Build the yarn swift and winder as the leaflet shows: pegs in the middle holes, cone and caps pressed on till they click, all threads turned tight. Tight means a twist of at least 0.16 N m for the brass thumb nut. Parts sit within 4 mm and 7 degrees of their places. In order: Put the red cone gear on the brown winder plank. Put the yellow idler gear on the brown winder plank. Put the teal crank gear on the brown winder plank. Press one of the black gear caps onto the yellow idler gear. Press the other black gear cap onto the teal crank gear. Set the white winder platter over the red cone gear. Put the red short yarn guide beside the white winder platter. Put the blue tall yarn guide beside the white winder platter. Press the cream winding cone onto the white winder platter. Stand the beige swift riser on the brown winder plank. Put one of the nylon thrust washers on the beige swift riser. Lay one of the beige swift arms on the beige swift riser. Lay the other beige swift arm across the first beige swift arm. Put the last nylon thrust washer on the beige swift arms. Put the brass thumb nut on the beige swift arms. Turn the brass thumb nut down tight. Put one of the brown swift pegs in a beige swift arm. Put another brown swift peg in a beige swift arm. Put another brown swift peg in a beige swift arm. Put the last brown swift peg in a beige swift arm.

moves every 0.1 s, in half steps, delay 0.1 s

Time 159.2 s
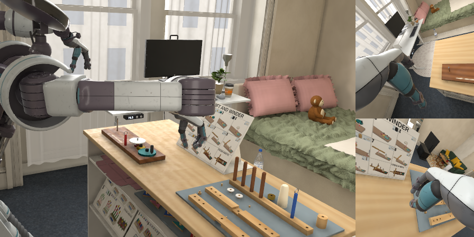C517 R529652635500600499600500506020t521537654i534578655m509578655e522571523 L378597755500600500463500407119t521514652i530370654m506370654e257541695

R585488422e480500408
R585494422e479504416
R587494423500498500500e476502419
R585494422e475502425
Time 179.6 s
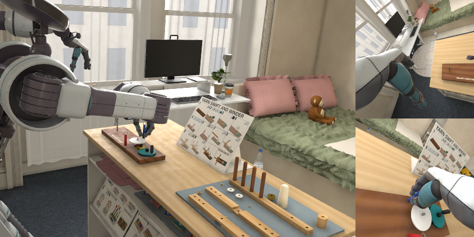C517 R468674724503600497598498519004t521546654i534570655m509571655e488608616 L378597755500600500463500407119t521514652i530370654m506370654e257541695

Rt500497500i500503500m500503500
Rt500498500i500503500m500503500
Rt500498500i500501500m500501500
Rm500499500
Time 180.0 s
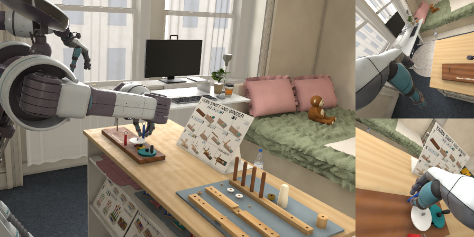C517 R468674724503600497598498519010t521543654i534573655m509574655e488608616 L378597755500600500463500407119t521514652i530370654m506370654e257541695

hold
Ri499500500
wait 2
R500496500t500498500i500502500m500502500
R500490500t500499500i500501500m500501500
R500468500t500496500i500504500m500504500
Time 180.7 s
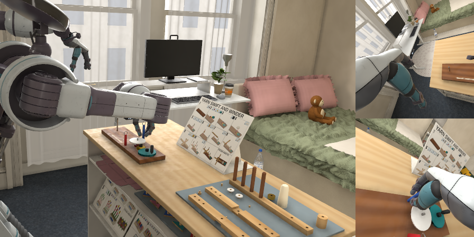C517 R468674724503600497598498519011t521542654i533574655m509574655e488608616 L378597755500600500463500407119t521514652i530370654m506370654e257541695

R500446500t500493500i500507500m500507500
R500422500t500490500i500510500m500510500e510458502
R505412497t501489500i500511500m500511500e512450500
R514418486t501489500i500511500m500511500e520454489
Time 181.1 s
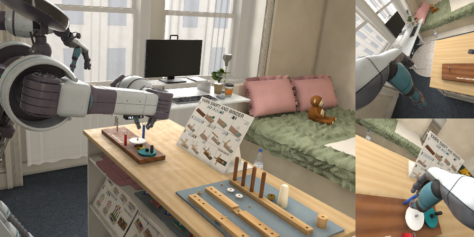C517 R468661724503600497598497519028t521534654i533582655m509582655e490603616 L378597755500600500463500407119t521514652i530370654m506370654e257541695

R531434472t500492500i500508500m500508500e532444475
R552460451e548442451
R571478436e557460430
R581494424500498502500e562486415
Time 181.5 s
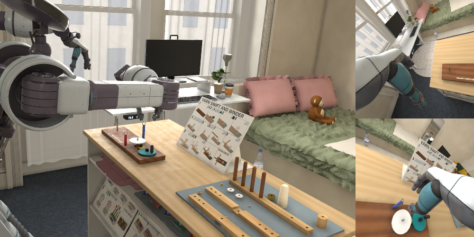C517 R476649716504600497598497519047t521524654i533592655m509592655e496591611 L377597756500600500463500407119t521514652i530370654m506370654e257541695

R585500420e561496406
R587500421e556496403
R585500420500498502500e550496403
R583500422e544496402
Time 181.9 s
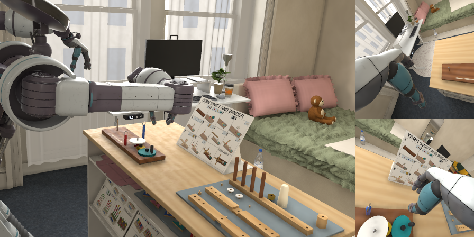C517 R494649700503600498598498521047t521524654i533592655m509592655e509589592 L378597755500600500463500407119t521514652i530370654m506370654e257541695

R585500420e537496403
R585500420e534494400
R585500420500498502500e530494399
R585500420e524496398
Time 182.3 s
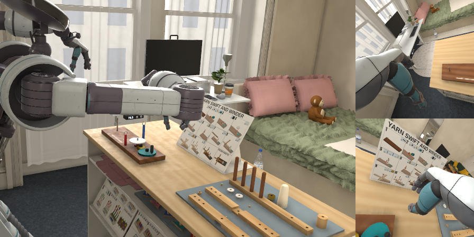C517 R512649683502600498598498522047t521524654i533592655m509592655e518588571 L378597755500600500463500407119t521514652i530370654m506370654e257541695

R585498420e520502400
R583498420e513512401
R583502420500498500500e509512402
R587498421502498500500e505500404
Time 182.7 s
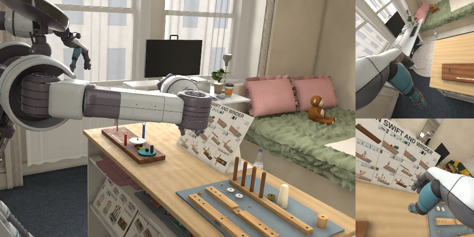C517 R530649667502600498597499523047t521524654i533592655m509592655e522589550 L378597755500600500463500407119t521514652i530370654m506370654e257541695

R586502418e502496407
R585500420e499496415
R585498420500498500500e495496416
R585498420e493496418
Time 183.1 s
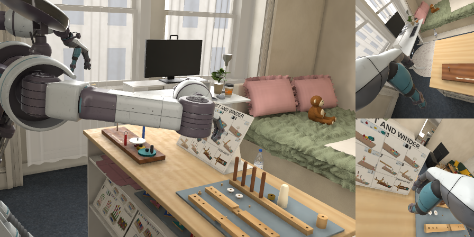C517 R548649650501600498597499524047t521524654i533592655m509592655e523589530 L378597755500600500463500407119t521514652i530370654m506370654e257541695

R585498420e490496423
R583500420502498500500e487496425
R585498420e486496431
R584502418e487498441
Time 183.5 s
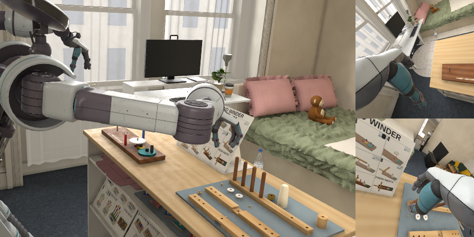C517 R566649633501600499597499525047t521524654i533592655m509592655e521588514 L378597755500600500463500407119t521514652i530370654m506370654e257541695

R585498420500500500500e486498445
R585498420502498500500e486496449
R583500420e487498455
R583500420e488498462
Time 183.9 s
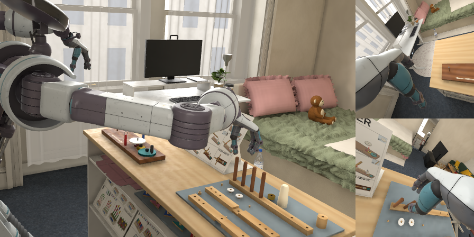C517 R584649616500600499596500526047t521524654i533592655m509592655e518587502 L378597755500600500463500407119t521514652i530370654m506370654e257541695

R585502420500498500500e489500468
R585504420e490502472
R583510422e492504476
R578526425502500500500e494508485
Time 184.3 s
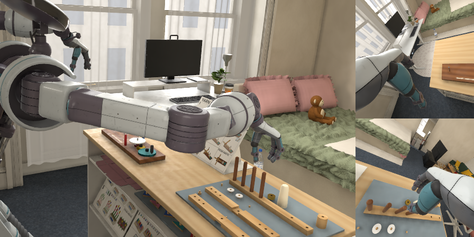C517 R602649600500600499596500527047t521524654i533592655m509592655e516587495 L378597755500600500463500407119t521514652i530370654m506370654e257541695

R574536431e495512491
R562544441e497516495
R546550454e498518500
R528540474500498498500
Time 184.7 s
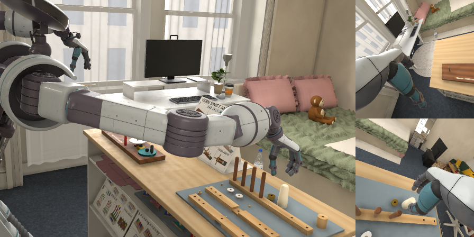C517 R617657586499600500596501528047t521524654i533592655m509592655e515589493 L378597755500600500463500407119t521514652i530370654m506370654e257541695

R512526490
R502514498
R500506500
hold
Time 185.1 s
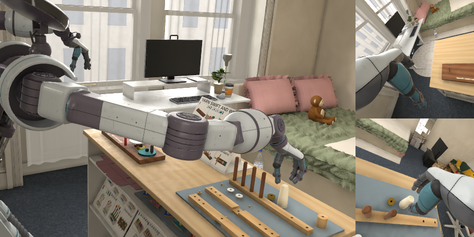C517 R619662584500600500596500529047t521524654i533592655m509592655e515591494 L378597755500600500463500407119t521514652i530370654m506370654e257540695

hold
R500506500
R500514500
R500530500
R502546500
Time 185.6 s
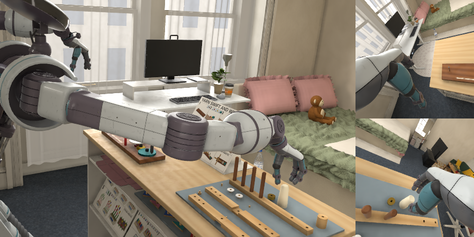C517 R619664584500600500596500528047t521524654i533592655m509592655e515592494 L378597755500600500463500407119t521514652i530370654m506370654e257540695

R502560498
R500566500
R500556500e502516510
R500542500
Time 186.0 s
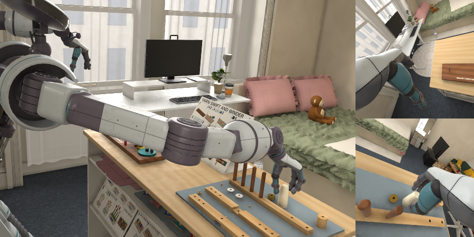C517 R619675584500600500596500529047t521524654i533592655m509592655e515597496 L378597755500600500463500407119t521514652i530370654m506370654e257540695

R500520500
R498510500
hold
hold
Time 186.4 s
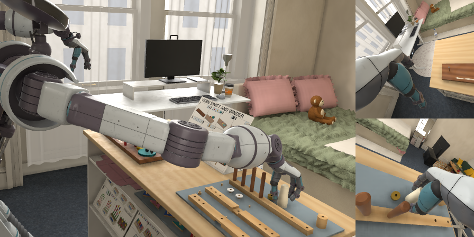C517 R619681584500600500596500528047t521524654i533592655m509592655e515598497 L378597755500600500463500407119t521514652i530370654m506370654e257540695

Rt500504500i500498500m500498500
Rt500508500i500495500m500495500
Rm500495500
Rt500506500i500495500m500495500
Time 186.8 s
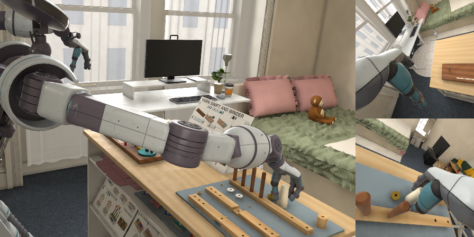C517 R619681584500600500596500528039t521529654i533589655m509589655e515598497 L378597755500600500463500407119t521514652i530370654m506370654e257540695

Rt500505500i500495500m500495500
Rt500505500i500495500m500495500
Rt500500499i500499500m500495500
Rt500505498i500498499m500498499
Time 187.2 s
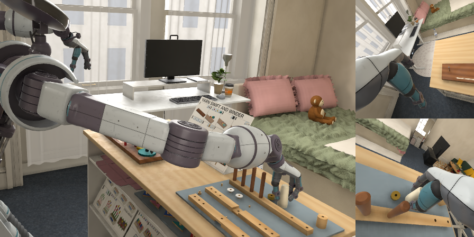C517 R619681584500600500596500528030t521533654i534584655m509584655e515598497 L378597755500600500463500407119t521514652i530370654m506370654e257540695

Rt501512497i499495499m499496498
Rt502520495i499492498m499494497
Rt502520495i499491498m499492497
hold
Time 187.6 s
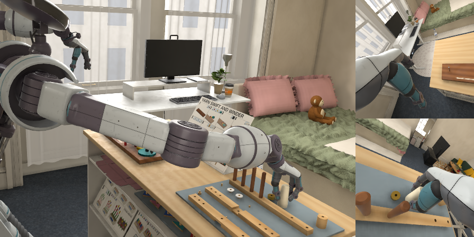C517 R619681584500600500596500528028t522535653i533584655m509583654e515598497 L378597755500600500463500407119t521514652i530370654m506370654e257540695

hold
R500492500
R500482500
R500460502
R500442502
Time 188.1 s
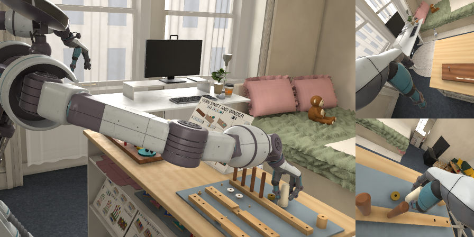C517 R619679584500600500596500528027t521536653i534584655m508583654e515598496 L378597755500600500463500407119t521514652i530370654m506370654e257540695

R493424505
R484418512e500466488
R470412524e504462490
R458410534e501464492
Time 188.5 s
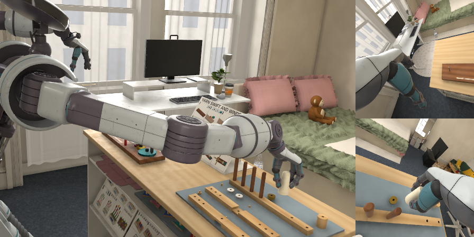C517 R618665585500600500596500528027t521536653i534584655m508583654e515593494 L378597755500600500463500407119t521514652i530370654m506370654e257540695

R447416542498500502500e501470496
R439420551e502472500
R428444560e503480505
R421462565e505486509
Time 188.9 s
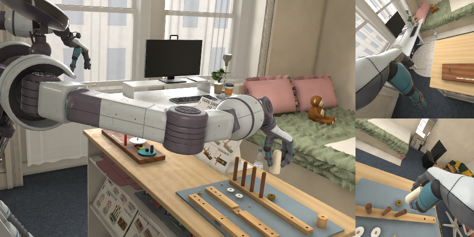C517 R607647593500600500596500528027t521536653i534584655m508583654e515586492 L378597755500600500463500407119t521514652i530370654m506370654e257541695

R416480570e506492515
R412492573e508498524
R409496575e510500528
R409502575t501517495i499490497e513500534
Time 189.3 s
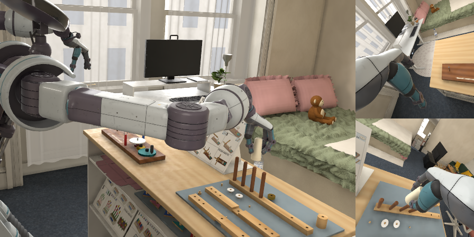C517 R590641607500600500596500528027t521536653i534584655m508583654e516584495 L378597755500600500463500407119t521514652i530370654m506370654e257541695

R409506575e514502541
R412504573e514502543
R410506573e515502549
R410514573e514506553
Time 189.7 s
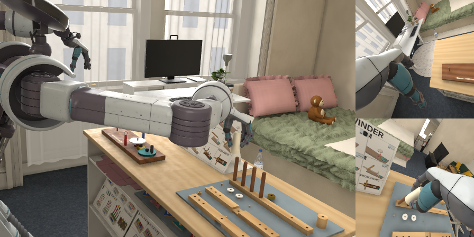C517 R571642623500600500596500528027t521535653i534583654m508583654e518584502 L378597755500600500463500407119t521514652i530370654m506370654e257541695

R409514575e515508561
R411514575e514508565
R410518573e513510571
R410512573e511508575
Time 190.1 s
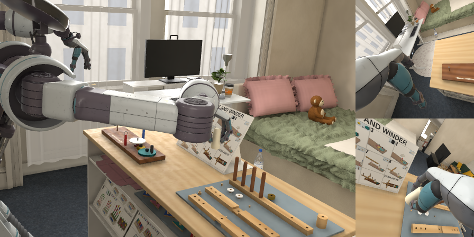C517 R551645638500600500596500528027t521535653i534583654m508583654e521586515 L378598755500600500463500407119t521514652i530370654m506370654e257541695

R410512573500500500500e508510578
R410516573e505512584
R410516573e503512587
R410516573e500512591
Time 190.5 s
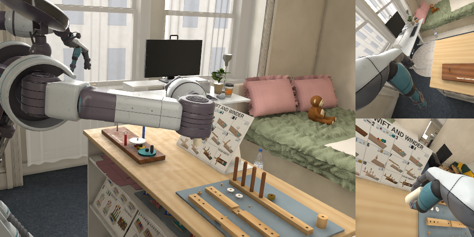C517 R532648653500600500596500528027t521535653i534583654m508583654e523588531 L378597755500600500463500407119t521514652i530370654m506370654e257541695

R412516573e496512592
R412514573e491514596
R410512573e487514597
R408516573e483516598
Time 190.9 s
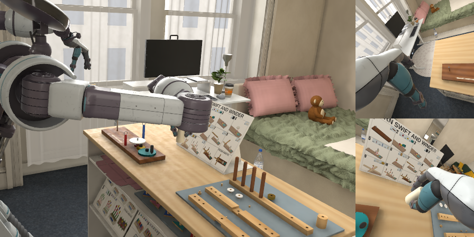C517 R513651669500600500596500528027t521535653i534583654m508583654e522591550 L378597755500600500463500407119t521514652i530370654m506370654e257540695

R410516573e478514600
R412514573e472514599
R410514573e466516600
R410512573e462514599
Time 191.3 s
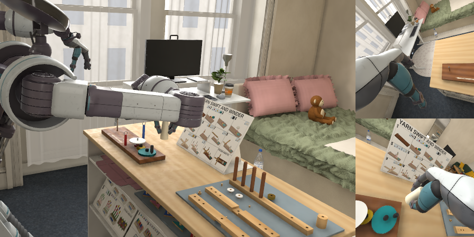C517 R494654684500600499596501528027t521535653i534583654m508583654e517594571 L378597755500600500463500407119t521514652i530370654m506370654e257541695

R412516569e459516595
R417514568e456516590
R423510563e455510580
R433512552e459510568
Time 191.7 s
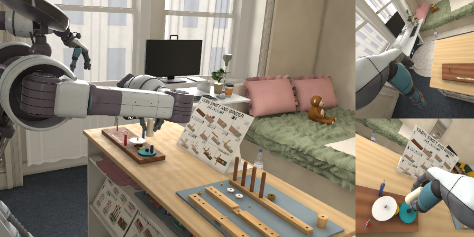C517 R476657699500600499596501528027t521535653i534583654m508583654e508597592 L378597755500600500463500407119t521514652i530370654m506370654e257541695

R449508541e466508551
R461508530e474508538
R477510521502500500500
R486516510
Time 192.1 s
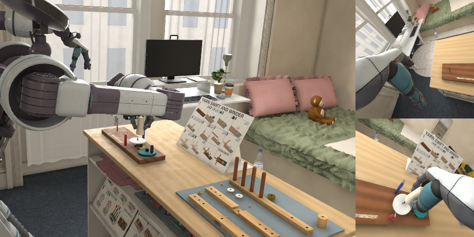C517 R464659708500600499596501528027t521535653i534583654m508583654e500599604 L378597755500600500463500407119t521514652i530370654m506370654e257540695

R495516503
R498516502
hold
R500504500
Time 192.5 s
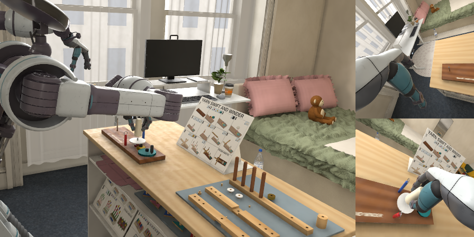C517 R462662709499600500596501528027t521535653i534583654m508583654e499601605 L378597755500600500463500407119t521514652i530370654m506370654e257541695

hold
hold
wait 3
R498502500
R496504497
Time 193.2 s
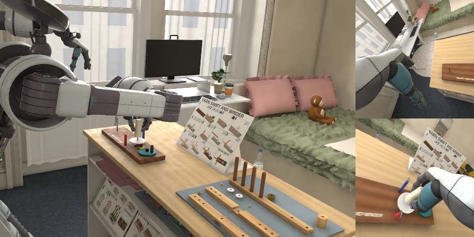C517 R462663709499600500596501528027t521535653i534583654m508583654e499602605 L378597755500600500463500407119t521514652i530370654m506370654e257541695

R495506495500500502500
R496506497
R500508500
R500510500
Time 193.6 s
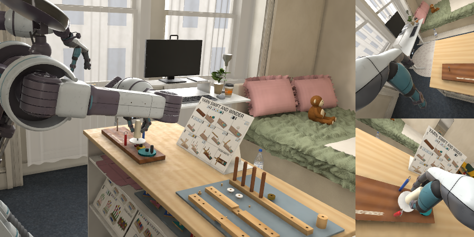C517 R461664709498600500596502528027t521535653i534583654m508583654e499603605 L378597755500600500463500407119t521514652i530370654m506370654e257541695

R500510500
R500510500
R500514500
R500500500
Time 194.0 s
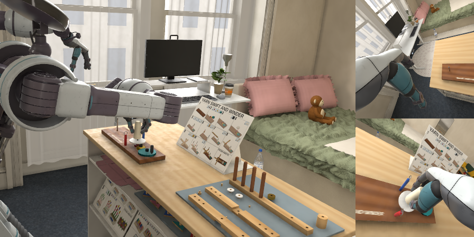C517 R461665709499600500596501528027t521535653i534583654m508583654e499603605 L378597755500600500463500407119t521514652i530370654m506370654e257541695

hold
hold
hold
hold
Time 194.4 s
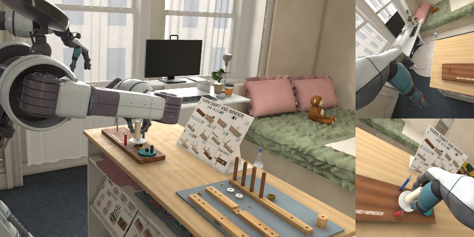C517 R461665709499600500596502528027t521535653i534583654m508583654e499604605 L378597755500600500463500407119t521514652i530370654m506370654e257541695

hold
hold
R500504500t503518495i498490498m501492497
R500508500
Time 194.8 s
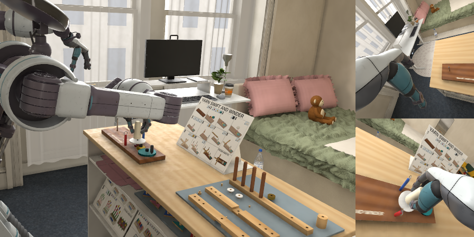C517 R461665709499600500596501528027t521535653i534583654m508583654e499604605 L378597755500600500463500407119t521514652i530370654m506370654e257541695

R500514500
R500518500500500500500
R500500500
hold
